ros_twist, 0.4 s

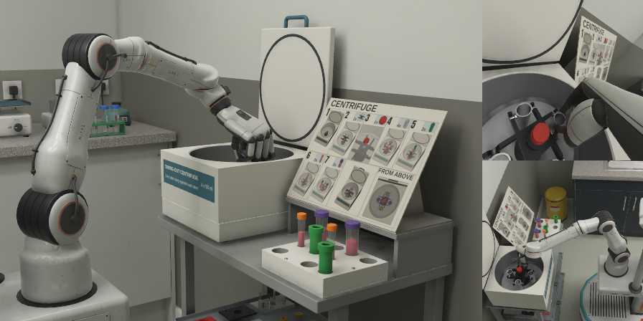R 679 124 166, 14 9 -99, 52 -86 0, 17, tips 21 40 176, 21 93 178, 9 64 89, -14 61 80, -31 59 72. Base. Camera -341 -1316 531, 55 81 -19, 83 -56 0

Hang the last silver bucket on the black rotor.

twist: {linear: {x: -0.001, y: 0.001, z: 0.016}, angular: {x: 0.00, y: 0.00, z: 0.00}}
gripper: {position: 0.019}
thumb: {thumb_x: -0.003, thumb_y: -0.032, thumb_z: 0.007}
index: {index_x: -0.004, index_y: 0.032, index_z: 0.008}
middle: {middle_x: 0.000, middle_y: 0.000, middle_z: 0.000}
ring: {ring_x: 0.000, ring_y: 0.000, ring_z: 0.000}
little: {little_x: 0.000, little_y: 0.000, little_z: 0.000}
cmd_vel: {linear: {x: 0.000, y: 0.000}, angular: {z: 0.000}}
